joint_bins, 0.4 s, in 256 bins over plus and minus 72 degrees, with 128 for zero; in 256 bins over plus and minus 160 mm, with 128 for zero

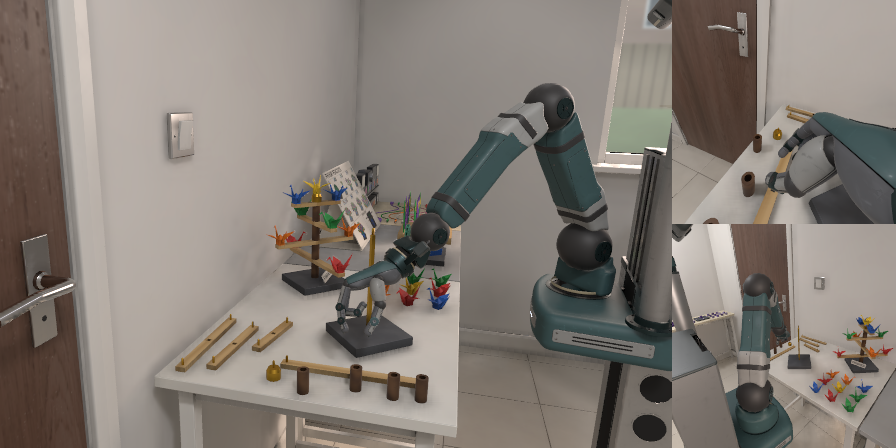R joints -43 21 119 -8 46, 463 422 98, -6 54 -84, 99 13 2, 15, tips 15 25 124, 16 67 125, 6 43 74. Torso joints 480. Base. Camera 193 1266 506, 34 -91 -23, -93 -36 3

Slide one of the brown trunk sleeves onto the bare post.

126 134 129 120 133 49 128 128 128 128 129 128 128 128 128 128 128 128 128
